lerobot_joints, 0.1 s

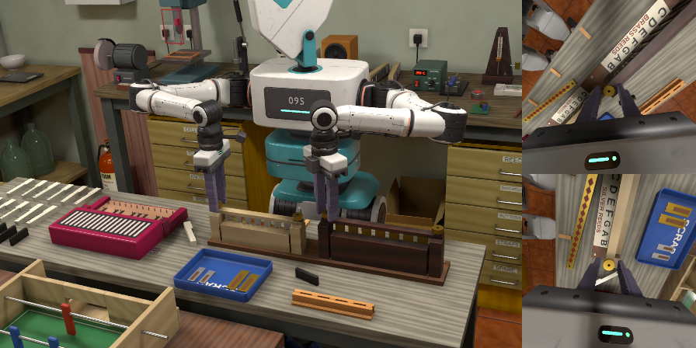R joints 101 36 -92 107 -80 92 158, 424 -132 117, 0 0 -100, 100 6 0, 41. L joints 97 44 -83 110 -82 99 -151, 422 182 136, 1 0 -100, 61 79 0, 40. Torso joints 308. Base. Camera 1779 690 906, -81 -41 -41, -42 91 -8
{"right_j1.pos": 101.2, "right_j2.pos": 36.3, "right_j3.pos": -92.1, "right_j4.pos": 107.3, "right_j5.pos": -80.1, "right_j6.pos": 91.6, "right_j7.pos": 157.5, "right_grip.pos": 32, "left_j1.pos": 96.7, "left_j2.pos": 44.4, "left_j3.pos": -83.0, "left_j4.pos": 109.6, "left_j5.pos": -81.7, "left_j6.pos": 99.2, "left_j7.pos": -151.2, "left_grip.pos": 31, "t1.pos": 308.5, "forward.pos": 0.0, "left.pos": 0.0, "turn_left.pos": 0.0}

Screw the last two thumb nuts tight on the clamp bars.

{"right_j1.pos": 101.8, "right_j2.pos": 36.3, "right_j3.pos": -91.7, "right_j4.pos": 107.1, "right_j5.pos": -79.5, "right_j6.pos": 92.2, "right_j7.pos": 157.4, "right_grip.pos": 32, "left_j1.pos": 97.2, "left_j2.pos": 44.3, "left_j3.pos": -82.5, "left_j4.pos": 109.3, "left_j5.pos": -81.1, "left_j6.pos": 99.9, "left_j7.pos": -151.3, "left_grip.pos": 31, "t1.pos": 308.6, "forward.pos": -0.2, "left.pos": 0.0, "turn_left.pos": 0.0}
